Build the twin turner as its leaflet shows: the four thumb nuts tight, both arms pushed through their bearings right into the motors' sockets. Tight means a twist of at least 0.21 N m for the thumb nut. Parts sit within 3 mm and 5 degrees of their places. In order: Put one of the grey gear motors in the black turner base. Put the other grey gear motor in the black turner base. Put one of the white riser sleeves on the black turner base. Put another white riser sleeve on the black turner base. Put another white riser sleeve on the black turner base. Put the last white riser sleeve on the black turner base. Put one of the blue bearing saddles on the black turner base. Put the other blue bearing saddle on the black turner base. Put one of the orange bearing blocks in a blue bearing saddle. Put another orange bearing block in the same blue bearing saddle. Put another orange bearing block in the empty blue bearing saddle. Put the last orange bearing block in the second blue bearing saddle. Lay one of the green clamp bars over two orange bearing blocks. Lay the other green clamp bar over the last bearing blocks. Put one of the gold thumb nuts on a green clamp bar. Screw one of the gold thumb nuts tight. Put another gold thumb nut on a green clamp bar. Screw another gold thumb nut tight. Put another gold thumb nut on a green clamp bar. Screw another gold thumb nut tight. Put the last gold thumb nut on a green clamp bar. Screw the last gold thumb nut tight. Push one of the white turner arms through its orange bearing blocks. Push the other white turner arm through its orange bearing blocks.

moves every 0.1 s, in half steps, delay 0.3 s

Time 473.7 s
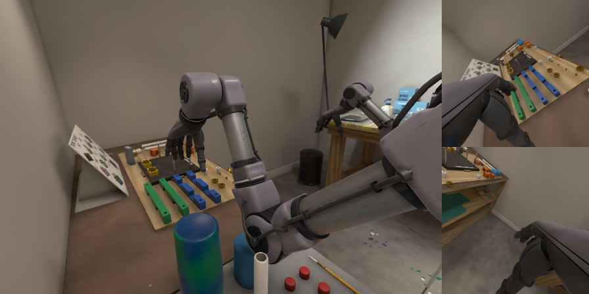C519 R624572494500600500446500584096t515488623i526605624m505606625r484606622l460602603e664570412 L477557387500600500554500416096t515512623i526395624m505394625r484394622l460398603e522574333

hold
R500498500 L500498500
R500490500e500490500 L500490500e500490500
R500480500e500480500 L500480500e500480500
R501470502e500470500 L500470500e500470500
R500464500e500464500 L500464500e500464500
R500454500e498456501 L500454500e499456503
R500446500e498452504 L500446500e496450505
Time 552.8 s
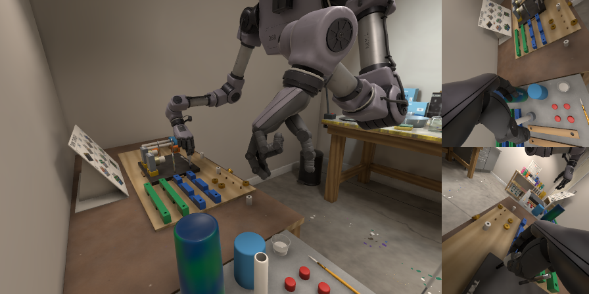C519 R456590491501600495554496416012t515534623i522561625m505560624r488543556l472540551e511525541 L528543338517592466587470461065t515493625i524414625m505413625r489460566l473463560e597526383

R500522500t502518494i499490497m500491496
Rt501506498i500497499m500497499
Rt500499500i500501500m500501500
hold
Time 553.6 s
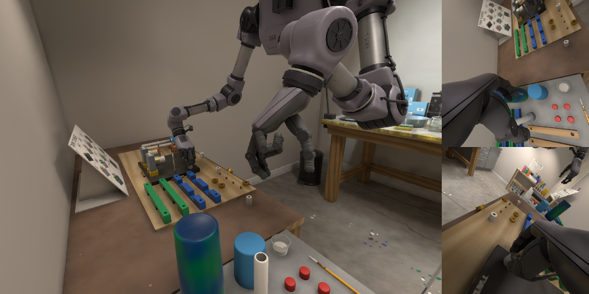C519 R456601491501600495554496416015t515532624i522562625m505562625r488543556l472540551e511527535 L528543338517592466587470461065t515493625i524414625m505413625r489460566l473463560e597526383

Rr500499505l500499504
R500494500r500499505l500499504
R500470500r500499505l500499505
R500440500t500499501r500499505l500499504
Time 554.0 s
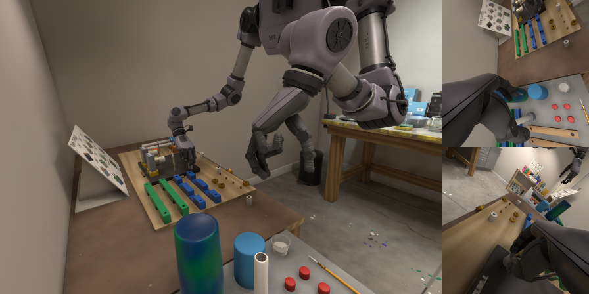C519 R456601491501600495554496416021t515529624i522566625m505565625r488543557l472540551e511527535 L528543338517592466587470461065t515493625i524414625m505413625r489460566l473463560e597526383

R500420500r500499504l500499504
R501412504500502500500t500498501i500502500m500502501
R503422522500508500500
R509438545502516499500
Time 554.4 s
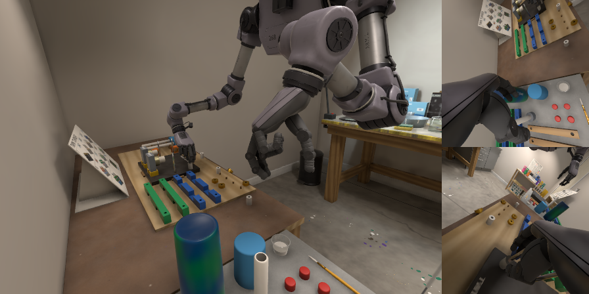C519 R456595491500600495554496416028t515526624i522568625m505569625r489541564l473538557e511526539 L528543338517592466587470461065t515493625i524414625m505413625r489460566l473463560e597526383

R517466574502522499500
R522488596501526497500
R524500610501526497500
R524500610502528499500
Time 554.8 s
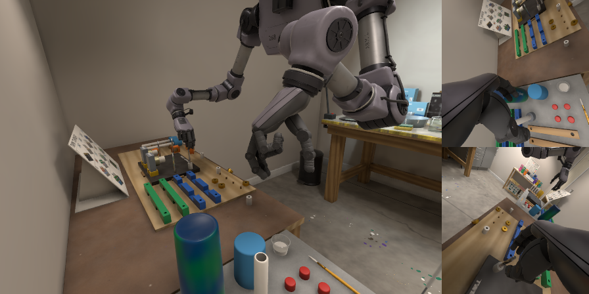C519 R456580494499600496551497414031t514524625i523570625m505570626r489540566l473538559e512519554 L528543338517593466587470461065t515493625i524414625m505413625r489460566l473463560e597526383

R524500610502528499500
R525504607502526499500
R517530588503526501500
R512558567503526501500
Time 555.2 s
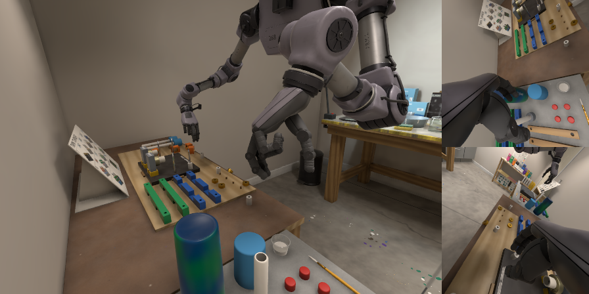C519 R462577516500600498532498405031t514524625i523570625m505570626r489540566l473538559e511494580 L528543338517593466587470461065t515493625i524414625m505413625r489460566l473463560e597526383

R511574534500522500500
R503572512500514500500
R500556500500510500500
R500538500503506501500
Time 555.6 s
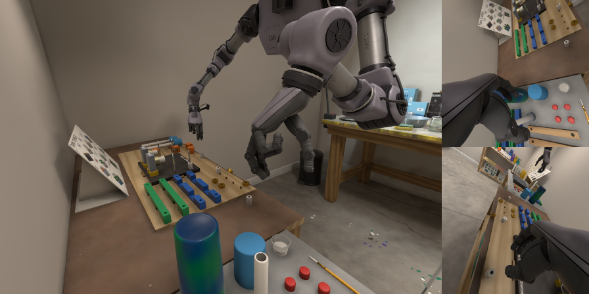C519 R466583535500600500513500401031t514524625i523570625m505570626r489540566l473538559e508477588 L528543338517593466587470461065t515493625i524414625m505413625r489460566l473463560e597526383

R498518501
hold
R500500500500500500500
hold
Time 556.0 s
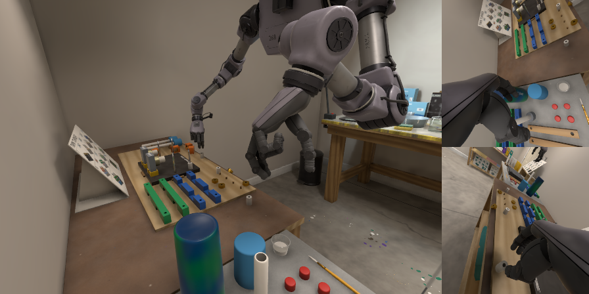C519 R466595537500600500505500400031t514524625i523570625m505570626r489540566l473538559e518493583 L528543338517592466587470461065t515493625i524414625m505413625r489460566l473463560e597526383

hold
hold
R500518500
R498536501
R499544498
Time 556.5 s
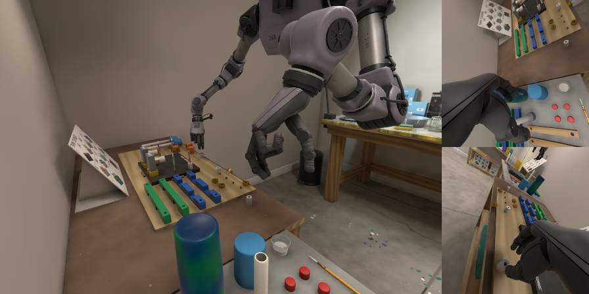C519 R466596537500600500505500400031t514524625i523570625m505570626r489540566l473538559e518494583 L528543338517592466587470461065t515493625i524414625m505413625r489460566l473463560e597526383

R499536498t501504500i500498500m500497500
R500528500t501507500i500495500m500494500
R500522500i499492500m500491500
R500512500t500506500i499490500m500494500
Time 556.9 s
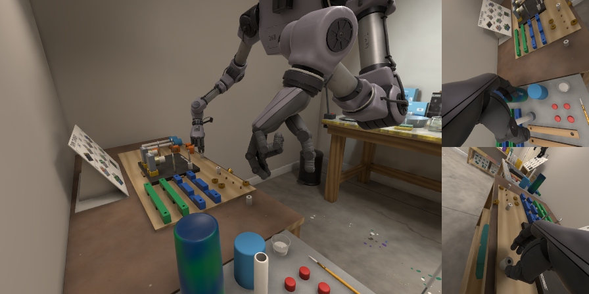C519 R466602536500600500505500400031t514524625i523570625m505570626r489540566l473538559e520501578 L528543338517592466587470461065t515493625i524414625m505413625r489460566l473463560e597526383

R500504500t500505500i500495500m500494500
Rt500501499i500499499m500499499
Rt501513496i500495498m500494497r500500499l500500499
R500494500500502500500t502523491i499490496m500490495r500500497l500500497
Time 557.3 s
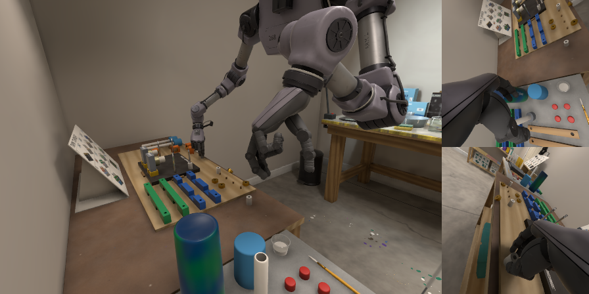C519 R466606536500600500505500400017t515531625i522563626m505562626r489540566l473538559e521505575 L528543338517592466587470461065t515493625i524414625m505413625r489460566l473463560e597526383

R500468500500504500500t503529488i499486495m500487494
R497440502500506500500t503529487i499485494m500485493r500500497l500500498
R489416505500514500500i499484494r500500497l500500498
R478406503500522500500l500500498
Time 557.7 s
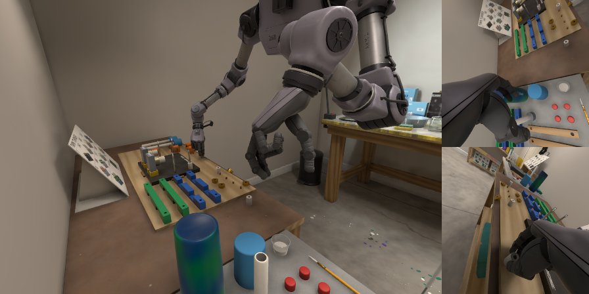C519 R466606536500600500505500400013t515533624i522561625m505561625r489540565l473538559e521505575 L528543338517592466587470461065t515493625i524414625m505413625r489460566l473463560e597526383

R455410502500530500500r500500497l500500498
R432426503499532498500t503527489i499485495l500501498
R414448506497532499500t503526489r500501497l500501498
R406464509498528501500
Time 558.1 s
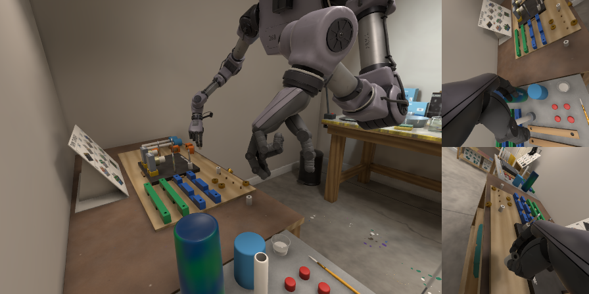C519 R464590537500600501494501400011t515535624i522561625m505561625r489540561l473538555e515485587 L528543338517593466587470461065t515493625i524414625m505413625r489460566l473463560e597526383

R399476509500526500500t502524490i499487495m500487494r500501498l500501498
R402484509500524500500t502523491r500501499
R414488506500522500500t502522491r500501499
R429490505501518502500i499488496m500488495r500501499l500501499
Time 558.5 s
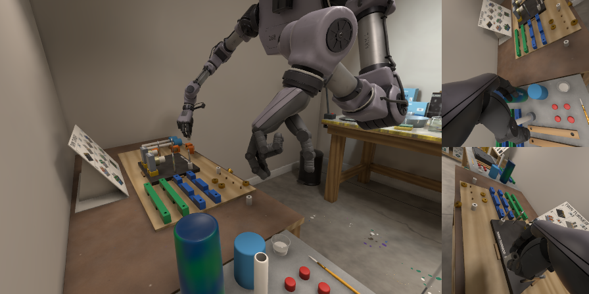C519 R447578538500600500472500404011t515535624i522561625m505561625r488541557l473539553e502472587 L528543338517592466587470461065t515493625i524414625m505413625r489460566l473463560e597526383

R450494505501512502500t502521492
R466498504501508502500
R484500501
R496500501
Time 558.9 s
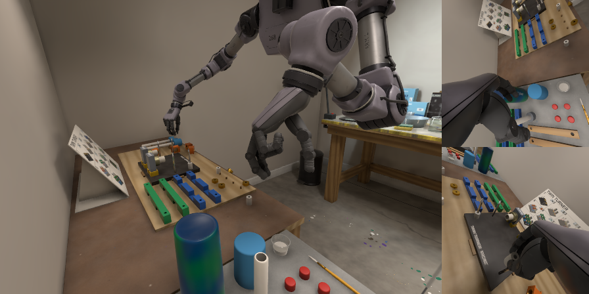C519 R429575540501600500457500409011t515534624i522561625m505561625r488542556l472540551e502483583 L528543338517592466587470461065t515493625i524414625m505413625r489460566l473463560e597526383

hold
hold
hold
hold
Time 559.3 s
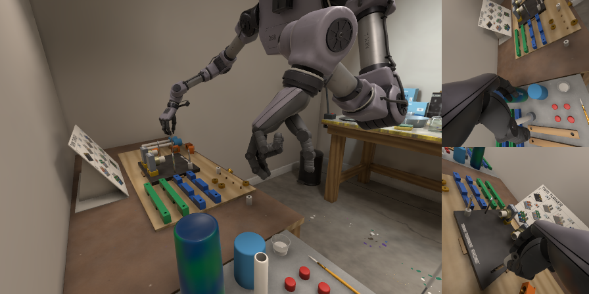C519 R424574540500600500454500411011t515534624i522561625m505560625r488543556l472540551e502487581 L528543338517592466587470461065t515493625i524414625m505413625r489460566l473463560e597526383

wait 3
R499502503495502503500
R498504504490502507500
R499504506490500507500
R501504504493500505500
R501506502
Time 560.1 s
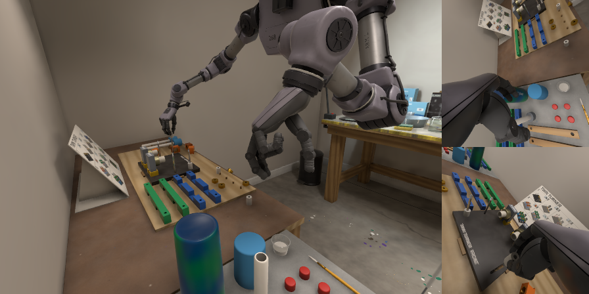C519 R424575541499600498454498411011t515534624i522561625m505560625r488543556l472540551e502486581 L528543338517592466587470461065t515493625i524414625m505413625r489460566l473463560e597526383

R500508500
R500510500
R500508500
hold
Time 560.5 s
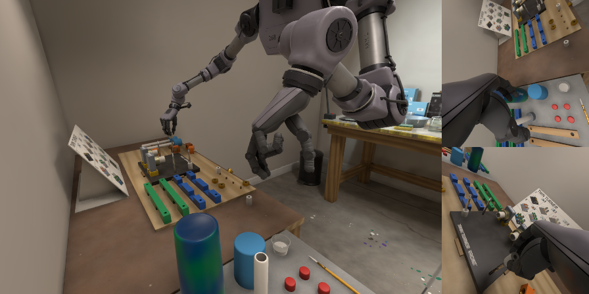C519 R424576541496600494454493412011t515534624i522561625m505560625r488543556l472540551e502486581 L528543338517592466587470461065t515493625i524414625m505413625r489460566l473463560e597526383

hold
hold
hold
hold
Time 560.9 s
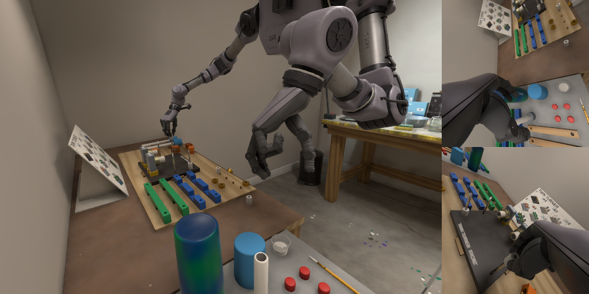C519 R424577541496600494454493412011t515534624i522561625m505560625r488543556l472540551e502488580 L528543338517592466587470461065t515493625i524414625m505413625r489460566l473463560e597526383

R500508500
R500516500
R500518500
R501514502
R500510500
R500510500
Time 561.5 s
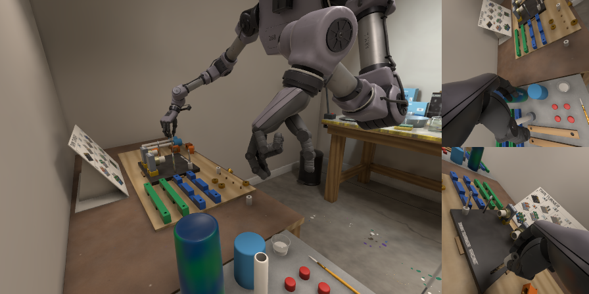C519 R424579541496600494454493412011t515534624i522561625m505560625r488543556l472540551e503490579 L528543338517592466587470461065t515493625i524414625m505413625r489460566l473463560e597526383

R500508500
hold
hold
hold
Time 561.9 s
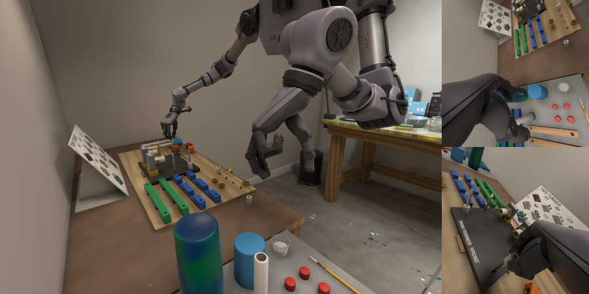C519 R424581541496600494454493412011t515534624i522561625m505560625r488543556l472540551e503493578 L528543338517592466587470461065t515493625i524414625m505413625r489460566l473463560e597526383

hold
R500522500
R498546501
R500562500
R500564500
R500558500
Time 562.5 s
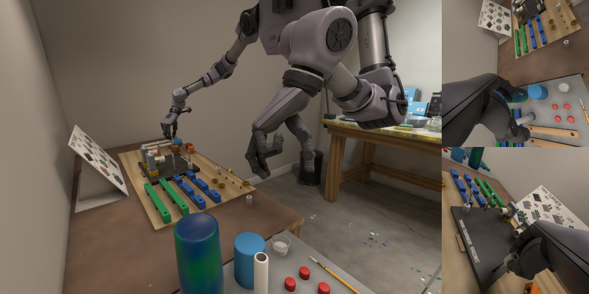C519 R424582541496600494454493412011t515534624i522561625m505560625r488543556l472540551e504495576 L528543338517592466587470461065t515493625i524414625m505413625r489460566l473463560e597526383

R500544500
R500534500
R500522500t501515495i499491497m500491496
R500512500t500505499i500497499m500497499
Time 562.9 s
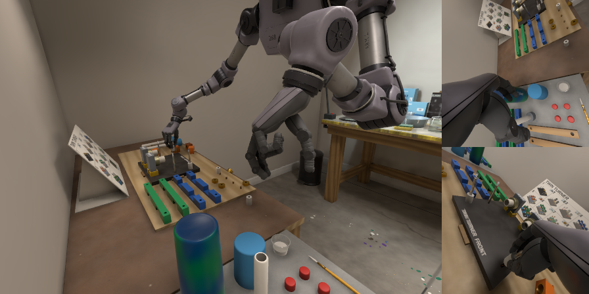C519 R424596541496600494454493412011t515534624i522561625m505560625r488543556l472540551e502505566 L528543338517592466587470461065t515493625i524414625m505413625r489460566l473463560e597526383

R501502502t500499500i500501500m500501500
R500498500
Ri500501500m500501500
Rt500500499i500501500m500501500
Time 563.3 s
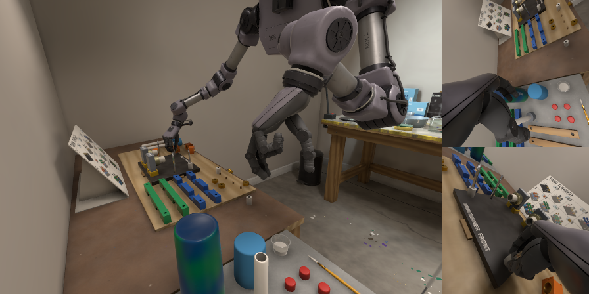C519 R424601541496600494454493412013t515533624i522561625m505560625r488543556l472540551e501509561 L528543338517592466587470461065t515493625i524414625m505413625r489460566l473463560e597526383

Rt500498500i500503500m500503500
Rt500493500i501507500m500507500r500499503l500499502
Rr500499505l501498505
Rt500496500i500503500m500503500r500499505l501497506
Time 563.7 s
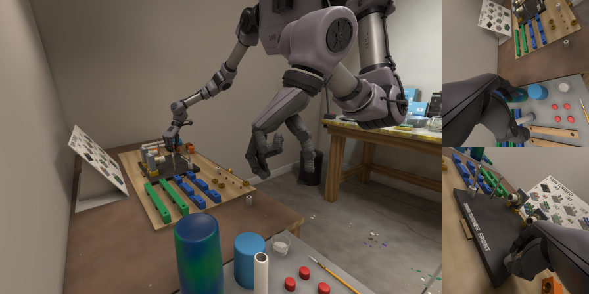C519 R424601541496600494454493412016t515531624i522563625m505563626r488543556l472540551e501508562 L528543338517592466587470461065t515493625i524414625m505413625r489460566l473463560e597526383

Rr500499506l500498505
R498484501i500499500r500499505l500500504
R498458501r500499504l500500502
R499434503
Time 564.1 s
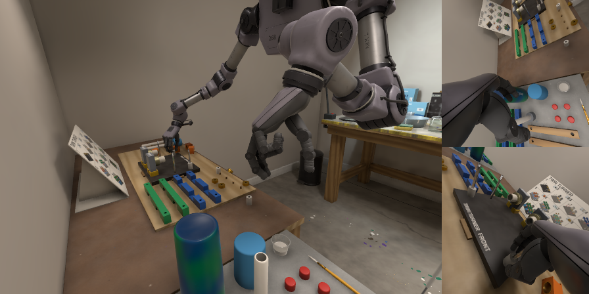C519 R424601541496600494454493412029t515525624i522569625m505569626r488542559l473539554e501508562 L528543338517592466587470461065t515493625i524414625m505413625r489460566l473463560e597526383

R501422502t500499500i500501500m500501500l500500501
R516432491t500498500i500502500m500502500
R540450480502500499500
R565480467502500496500
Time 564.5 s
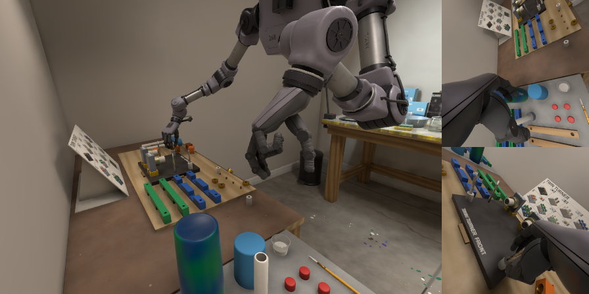C519 R424593541496600494454493412028t515525624i522568625m505569626r489540565l473537559e503504568 L528543338517593466587470461065t515493625i524414625m505413625r489460566l473463560e597526383

R578506461502500496500
R584526459502500496500
R580534462505500497500
R565538467505498497500
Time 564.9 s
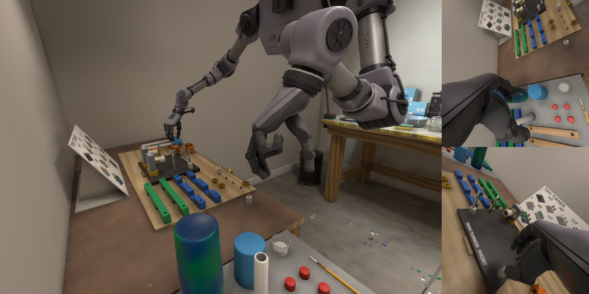C519 R431583538497600496454495412032t515523624i523570625m505571626r489540566l473538560e507491581 L528543338517593466587470461065t515493625i524414625m505413625r489460566l473463560e597526383

R549540476
R530538487502500499500
R515532494
R503520498
